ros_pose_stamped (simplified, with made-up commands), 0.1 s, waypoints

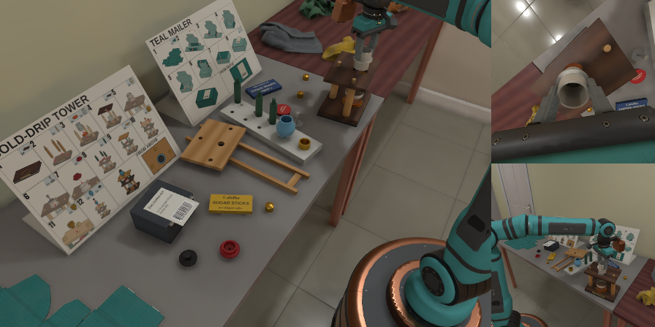R 558 -337 211, -1 0 -100, 34 94 0, 45. Camera 210 736 821, 42 -55 -72, -80 -60 0
pose: {position: {x: 0.5579, y: -0.3367, z: 0.2108}, orientation: {x: -0.174, y: -0.985, z: -0.001, w: 0.003}}
gripper: {position: 0.0451}

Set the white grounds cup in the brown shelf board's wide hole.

pose: {position: {x: 0.5576, y: -0.3360, z: 0.2094}, orientation: {x: -0.174, y: -0.985, z: -0.001, w: 0.003}}
gripper: {position: 0.0392}
